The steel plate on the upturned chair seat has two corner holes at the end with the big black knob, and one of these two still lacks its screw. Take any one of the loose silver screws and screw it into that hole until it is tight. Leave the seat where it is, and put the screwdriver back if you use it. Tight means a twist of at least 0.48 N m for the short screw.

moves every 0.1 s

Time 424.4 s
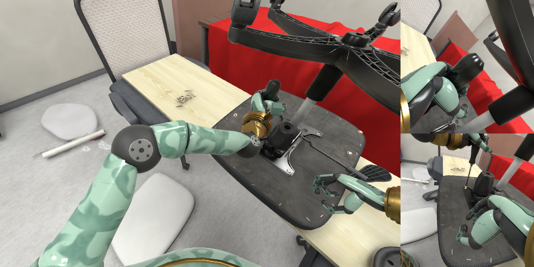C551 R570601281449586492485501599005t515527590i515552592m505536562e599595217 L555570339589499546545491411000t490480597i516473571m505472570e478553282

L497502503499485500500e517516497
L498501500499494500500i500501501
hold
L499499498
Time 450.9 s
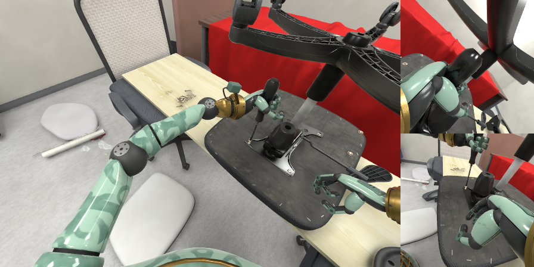C551 R571601281449586492485501599005t515527590i515552592m505536562e599595217 L555571327588501452452490413000t491478597i516471561m505472559e464575291

L495501493500519498500
L496501495500511499500
hold
hold
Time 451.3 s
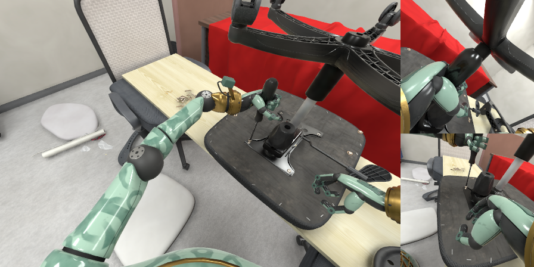C551 R570601281449586492485501599005t515527590i515552592m505536562e599595217 L554571326580501440441490420000t491478597i516471561m505472559e472575289

L499501498
hold
hold
Li500502505m500502506
Lm500500509
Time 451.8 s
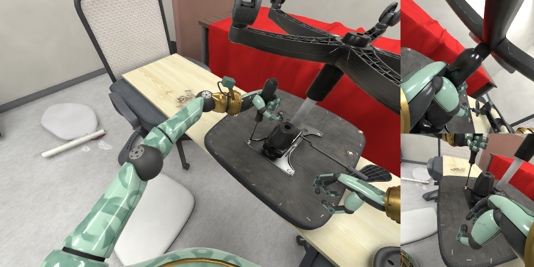C551 R570601281449586492485501599005t515527590i515552592m505536562e599595217 L554571326580501440441490420000t491478597i516472562m505472560e472575290

Li500502506m500499511
Li500501506m500497511
Li500501506m500501504
Li500500501m500501498
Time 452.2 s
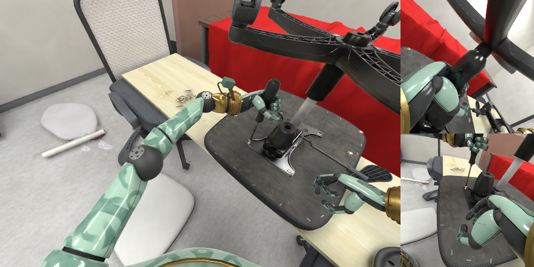C551 R570601281449586492485501599005t515527590i515552592m505536562e599595217 L554571326580501440441490420000t491478597i516474570m505472573e472576289

Li500500498m500501495
hold
Lm500499498
Li501499499
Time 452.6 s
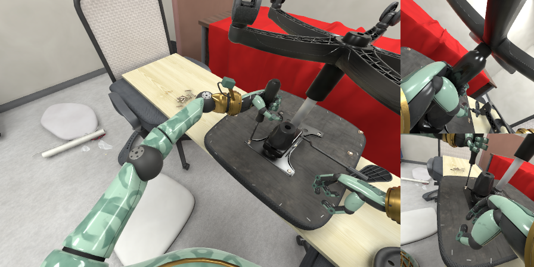C551 R570601281449586492485501599005t515527590i515552592m505536562e599595217 L554571326580500440441490420000t491478597i516474568m505472567e472576289

hold
hold
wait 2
L497500497
L497500496
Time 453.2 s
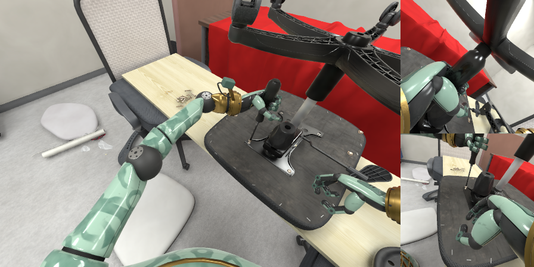C551 R570601281449586492485501599005t515527590i515552592m505536562e599595217 L554571326580500440441490420000t491478597i517473567m505472567e471576289

hold
hold
hold
L500499501500491500500
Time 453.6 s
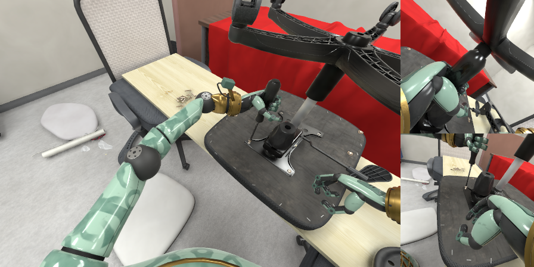C551 R570601281449586492485501599005t515527590i515552592m505536562e599595217 L554571326582501442442490419000t491478597i517473567m505472567e471576290

L502499503500481500500
L503498505500473500500
L504497506500467499500
L503497508500463498500e510445490
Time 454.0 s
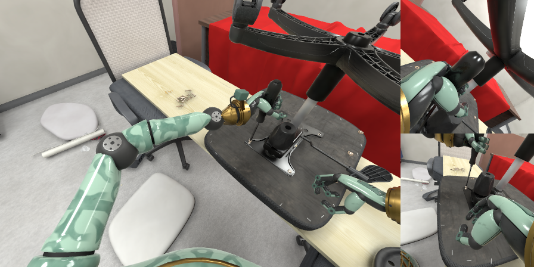C551 R570601281449586492485501599005t515527590i515552592m505536562e599595217 L557571329597500475475490404000t491478597i517473567m505472567e461568291

L500498512500460499500i499501501e530448481
L497499514501458500500e543465477
L495499514501458501500e547486478
L495500510500464501500e539505485
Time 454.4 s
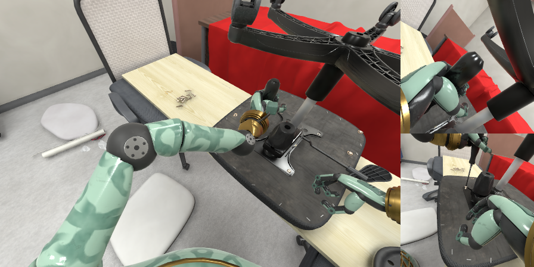C551 R570601281449586492485501599005t515527590i515552592m505536562e599595217 L555570339591499541541491409000t491478597i516474568m505472567e475552283

L496501505499474501500e528516493
L497501502499485500500m501499500e517515497
Li501499499
L499500499500499500500
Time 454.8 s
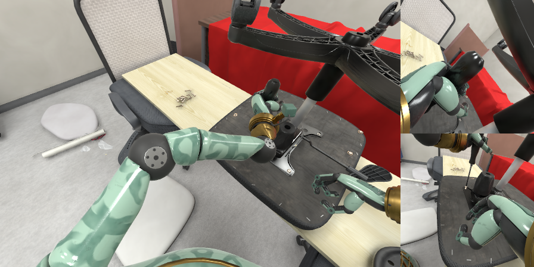C551 R570601281449586492485501599005t515527590i515552592m505536562e599595217 L554571340582500557557490418000t491478597i516474568m505472567e482556281

hold
Lm499500500
Li500499494m499500491
L499500498m499501490
hold
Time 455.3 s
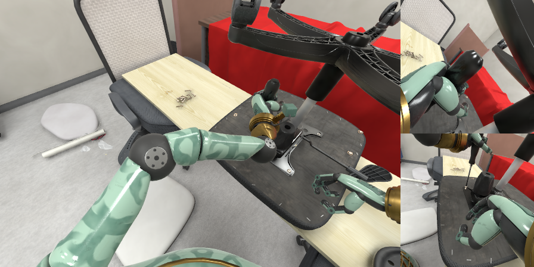C551 R570601281449586492485501599005t515527590i515552592m505536562e599595217 L554571340582500557557491418000t491478597i517473564m505472563e482557281

Lm499500496
hold
hold
L499500499m500499498
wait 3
Li500498495m501497495
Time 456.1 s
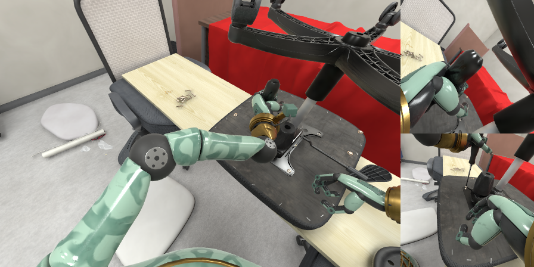C551 R570601281449586492485501599005t515527590i515552592m505536562e599595217 L554571340582500557557491418000t491478597i517473564m504473562e482557281

hold
hold
hold
hold
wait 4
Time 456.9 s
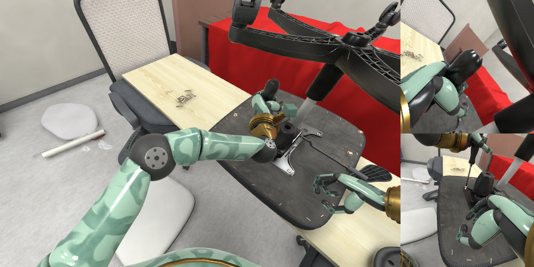C551 R570601281449586492485501599005t515527590i515552592m505536562e599595217 L554571340582501557557491418000t491478597i517472563m505472561e482557281

L500500497500507499500
L501500495500515499500
L501501492500523499500
L502501490500529499500
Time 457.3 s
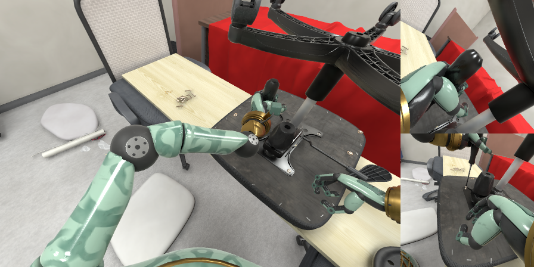C551 R570601281449586492485501599005t515527590i515552592m505536562e599595217 L555571338592500539539490408000t491478597i517471563m505471561e475555284

L501501489500532500500
L501501488500533499500
L500501487500534499500
L498501488500533500500
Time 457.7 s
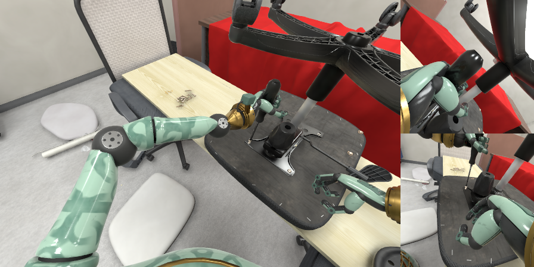C551 R570601281449586492485501599005t515527590i515552592m505536562e599595217 L557571331600500490490490401000t491478597i516471563m505471561e462562290

L495501490500532500500
L493501492500531499500
L493501493499526499500
L495501492499519498500
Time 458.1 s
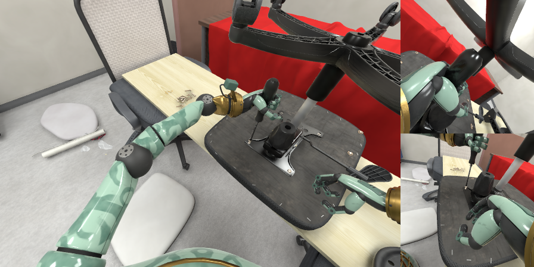C551 R571601281449586492485501599005t515527590i515552592m505536562e599595217 L554571327584502446446490416000t491478597i517471563m505471561e466576291

L497501494499511498500
hold
hold
hold
L499501498i500502505m500501507
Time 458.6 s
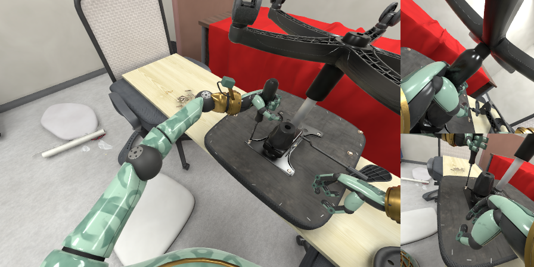C551 R570601281449586492485501599005t515527590i515552592m505536562e599595217 L554571326580501440441490420000t491478597i517471563m505471561e472576290

Lm500500509
Li500501506m500498510
Li500500507m500498510
Li500500506m500501503
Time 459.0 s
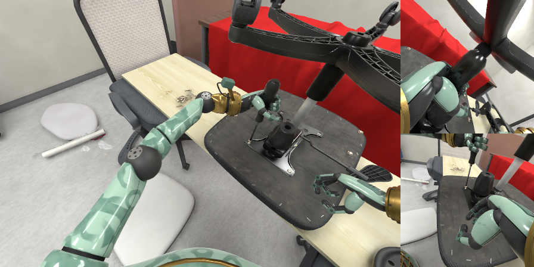C551 R570601281449586492485501599005t515527590i515552592m505536562e599595217 L554571326580500440441490420000t491478597i517473570m505471572e471576289

Li500501502m500502499
hold
hold
hold
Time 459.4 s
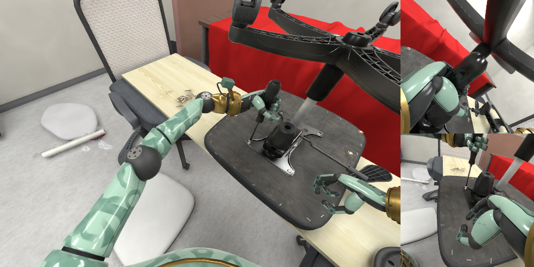C551 R570601281449586492485501599005t515527590i515552592m505536562e599595217 L554571326580500440441490420000t491478597i516474572m505472571e471576290

L501500501501491500500
L502499503501481500500
L502498505500473500500
L504497506500467500500
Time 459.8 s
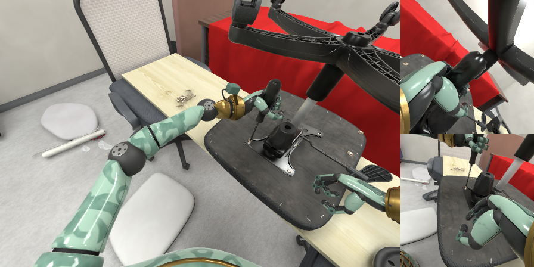C551 R570601281449586492485501599005t515527590i515552592m505536562e599595217 L555571328590501457457490410000t491478597i516474572m505472571e461574291

L504498507500463499500e510443490
L500499511500460499500
L496501515500458500500
L495499515501458500500e546489479
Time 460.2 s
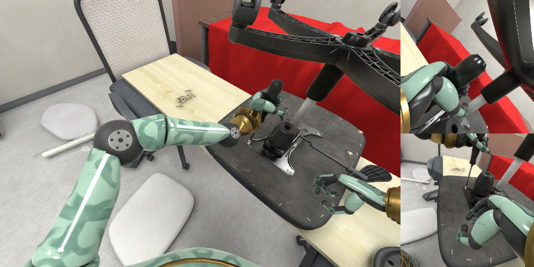C551 R570601281449586492485501599005t515527590i515552592m505536562e599595217 L556571336598499520520490402000t491478597i516474572m505472571e471553285

L495500510501464501500e537509488
L496502505499474501500e527518494
L497502502499485500500e517515497
hold
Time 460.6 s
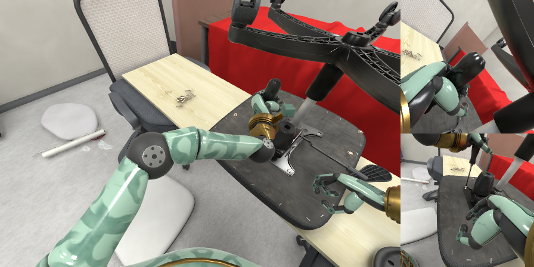C551 R570601281449586492485501599005t515527590i515552592m505536562e599595217 L554571340583500555555490417000t491478597i516474572m505472571e481557282

hold
L499499499
Li500499494m500499494
Lm500501491
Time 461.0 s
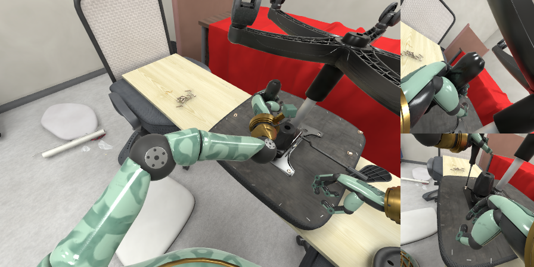C551 R570601281449586492485501599005t515527590i515552592m505536562e599595217 L554571340582500557557491418000t491478597i517474569m505472568e482557282

Li500499494m500500491
Li499499494m499501489
Li499499494m499500489
Li499499493m498500489
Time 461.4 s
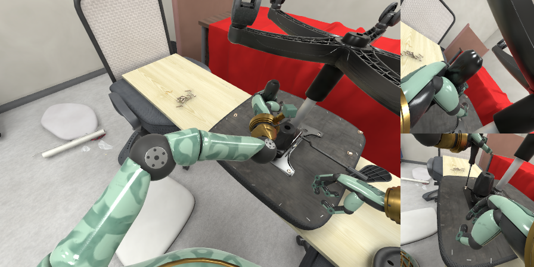C551 R570601281449586492485501599005t515527590i515552592m505536562e599595217 L554571340582500557557491418000t491478597i516473564m504474559e482557282

Li499498494m499499491
Li500498494
hold
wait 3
L499500500
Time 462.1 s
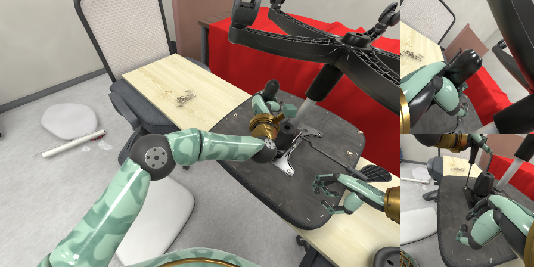C551 R570601281449586492485501599005t515527590i515552592m505536562e599595217 L554571340582500557557491418000t491478597i516472562m503474557e482557282

hold
hold
L500500497500507500500
L501501495500515500500
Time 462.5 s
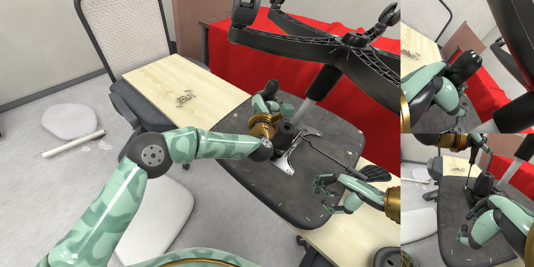C551 R570601281449586492485501599005t515527590i515552592m505536562e599595217 L555571340586500551551491414000t491478597i516472562m503474557e481557282

L501501493500523499500
L501501490500529499500
L501502488500532500500
L501502488500534500500
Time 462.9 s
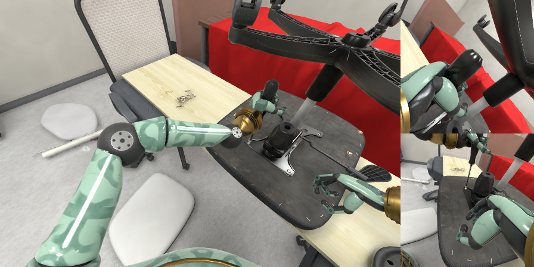C551 R570601281449586492485501599005t515527590i515552592m505536562e599595217 L557571335600500510510491401000t491478597i516472562m503474557e468557287

L499501488499534499500
L497501488500533500500
L495502490500533500500
L493502492500531500500
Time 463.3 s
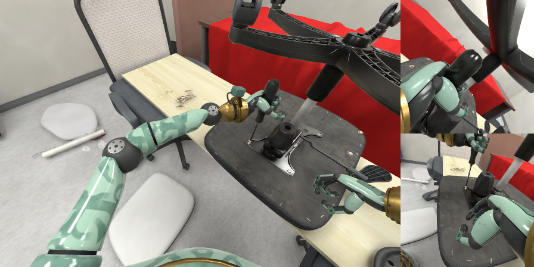C551 R571601281449586492485501599005t515527590i515552592m505536562e599595217 L556571329592502461462490408000t491478597i516472562m503474557e462572291

L493502493500526499500
L495502493499519498500
L496502494499510498500
hold
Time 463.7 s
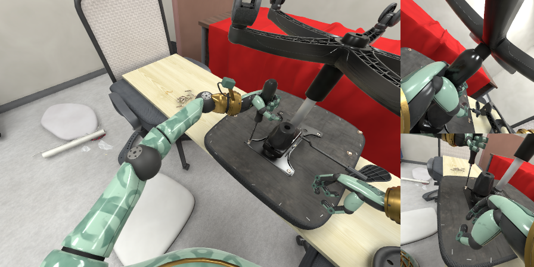C551 R570601281449586492485501599005t515527590i515552592m505536562e599595217 L554571326581501441442490419000t491478597i516472562m504474557e471576290

hold
hold
Li500502505m500502507
L500502499499500499500i500501506m500499511
Li500501506m501497513
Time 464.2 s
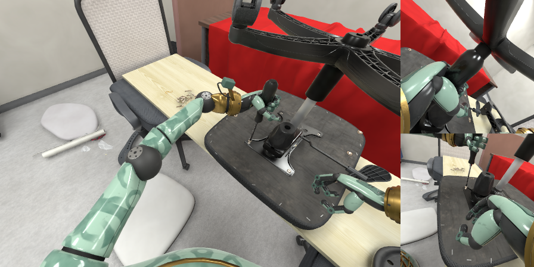C551 R570601281449586492485501599005t515527590i515552592m505536562e599595217 L554572326580501441441490420000t491478597i516474566m504476562e472576290

Li500500507m501497512
Li500501506m500502506
L498498497i500501504m500503502
Li500501500m500501498
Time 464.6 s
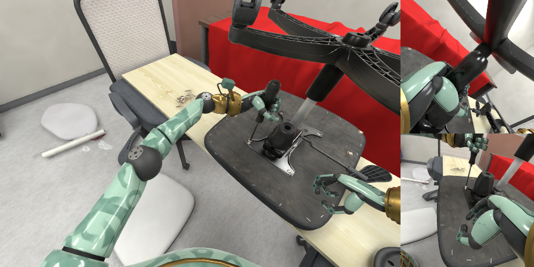C551 R570601281449586492485501599005t515527590i515552592m505536562e599595217 L554572326581500441441490420000t491478597i516474573m504475573e471576289

Li500500499m500498498
hold
Lm500498500
hold
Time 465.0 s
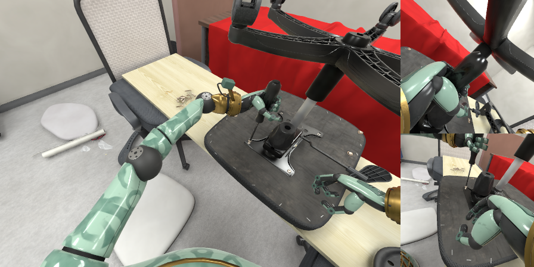C551 R570601281449586492485501599005t515527590i515552592m505536562e599595217 L554572326581500441441490420000t491478597i516474572m504473571e471576289

hold
hold
hold
L498500497
hold
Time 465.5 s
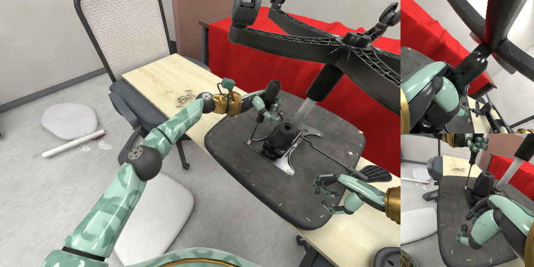C551 R570601281449586492485501599005t515527590i515552592m505536562e599595217 L554572326581500441441490420000t491478597i516474572m504473571e471576289

hold
L500499500500492500500
L502499503500482500500
L502498505501473500500
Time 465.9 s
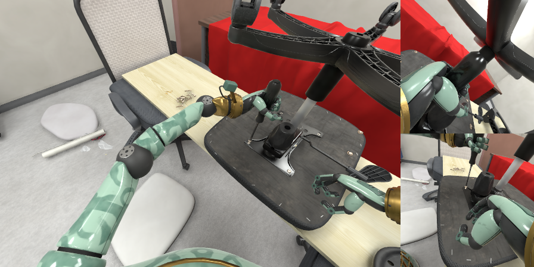C551 R570601281449586492485501599005t515527590i515552592m505536562e599595217 L555572327588500452452490413000t491478597i516474572m504473571e464577291

L504497506501466500500
L503498507500463499500e509443490
L500499511500460499500m501499500e530450482
L497500515500458500500
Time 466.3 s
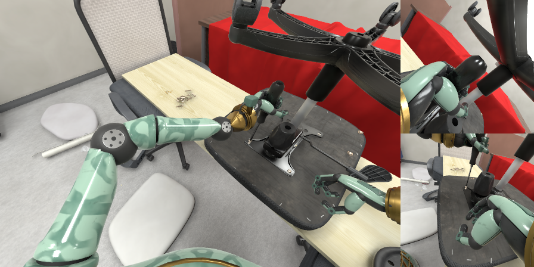C551 R570601281449586492485501599005t515527590i515552592m505536562e599595217 L557571333600499504504490401000t491478597i516474572m504473571e466557288

L495500514501458500500
L495500510501465500500e539505485
L496501505500474501500e527518494
L497501502499485500500e516515497
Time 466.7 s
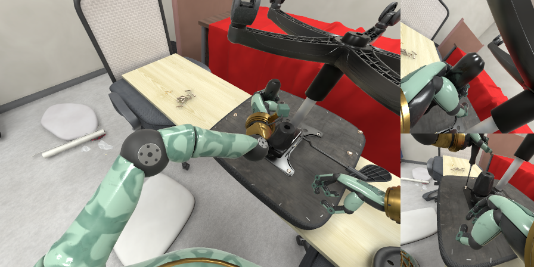C551 R570601281449586492485501599005t515527590i515552592m505536562e599595217 L555571340587499550550491414000t491478597i516474572m505472571e480555282

L498501500499494500500
hold
hold
hold
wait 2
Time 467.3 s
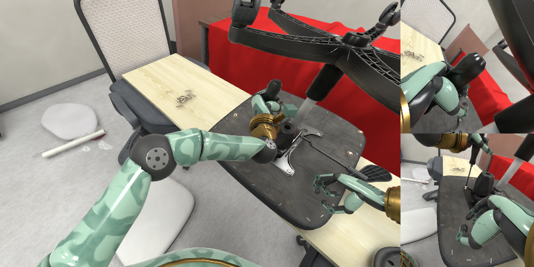C551 R570601281449586492485501599005t515527590i515552592m505536562e599595217 L554571341582500558558490419000t491478597i516474572m505472571e482557281

L500499500
hold
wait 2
Li500499494m499501491
Lm499501490
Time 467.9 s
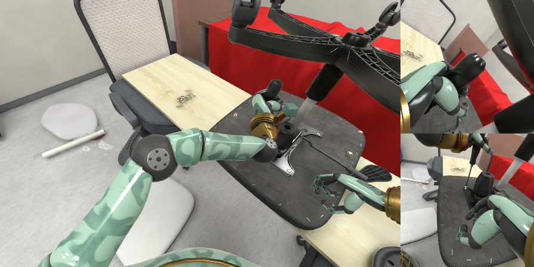C551 R570601281449586492485501599005t515527590i515552592m505536562e599595217 L555571341582500558557490419000t491478597i516474571m505472570e483557281

Li500499494m499501490
Li501499494m500500489
Li501499494m500500489
Li501499494m500500490
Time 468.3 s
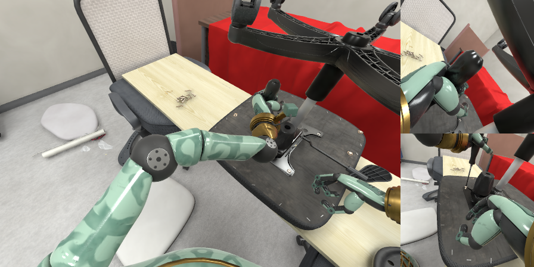C551 R570601281449586492485501599005t515527590i515552592m505536562e599595217 L555571341582500558557490419000t491478597i516473565m504474560e483557281

Lt500499500i500499494m501498492
hold
hold
L500500496500507499500
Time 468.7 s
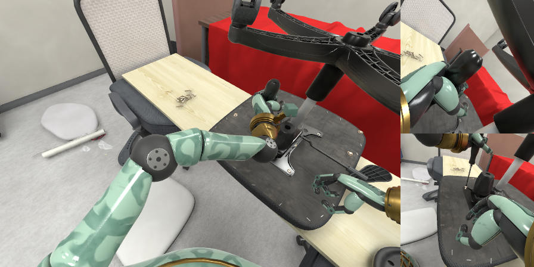C551 R570601281449586492485501599005t515527590i515552592m505536562e599595217 L555571341582500558557491419000t491477597i516473563m505474558e483557281

L501500494500515499500
L501501493500523500500
L502501491500530500500
L501501488500533499500
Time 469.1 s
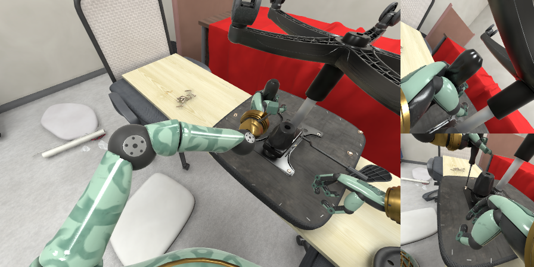C551 R570601281449586492485501599005t515527590i515552592m505536562e599595217 L556571337596500528528491404000t491477597i516473563m505474558e472555286

L500501487499533499500
L499501487499533500500
L498501488500533500500
L496501490500533499500
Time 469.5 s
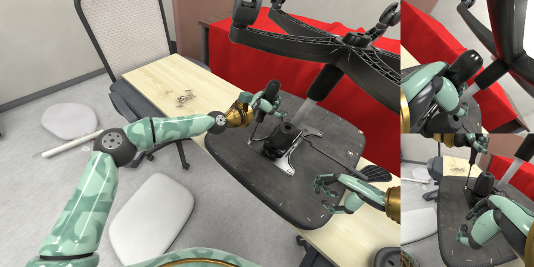C551 R570601281449586492485501599005t515527590i515552592m505536562e599595217 L557571330598501478478490403000t491477597i516473563m505474558e461567291

L493501492500531499500
L493501493499525499500
L495501493499519499500
L497501494499511498500
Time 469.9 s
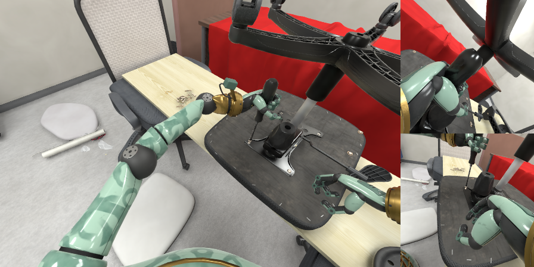C551 R570601281449586492485501599005t515527590i515552592m505536562e599595217 L554571327582502443444490418000t491477597i516473563m505474558e471576290

L498501496t500499499
hold
hold
Li500502506m500502507
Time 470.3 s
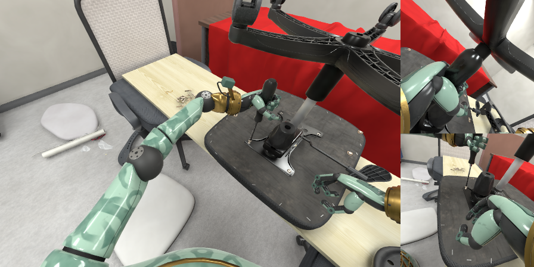C551 R570601281449586492485501599005t515527590i515552592m505536562e599595217 L554571326580501440441490420000t491476596i516473563m505474558e472576290

Li500501506m500499510
Li500501506m500497512
Li500500506m500495513
Li500501505m500500508
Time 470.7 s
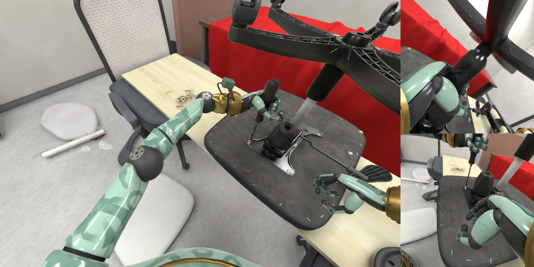C551 R570601281449586492485501599005t515527590i515552592m505536562e599595217 L554572326580500440441490420000t492476596i516474570m505472571e472576289

Li500500502m500501502
Lm500501497
Li500500498
Li500500499
hold
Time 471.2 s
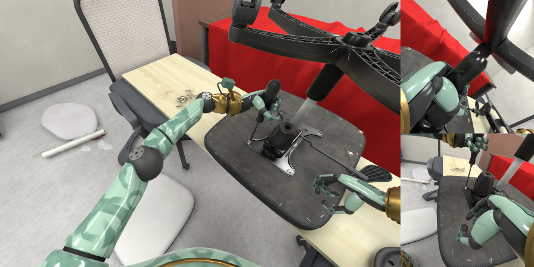C551 R570601281449586492485501599005t515527590i515552592m505536562e599595217 L554571326580500440441490420000t491476596i516474572m505472571e472576289

Lm500499499
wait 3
L498500497
L498500496
hold
hold
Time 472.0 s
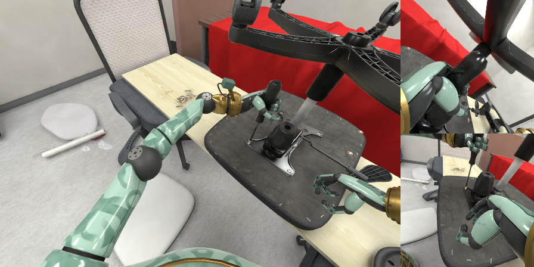C551 R570601281449586492485501599005t515527590i515552592m505536562e599595217 L554571326580500440441490420000t491476596i516474572m505472571e471577289

hold
L500499501501491500500
L501499503501481501500
L502498505500473500500
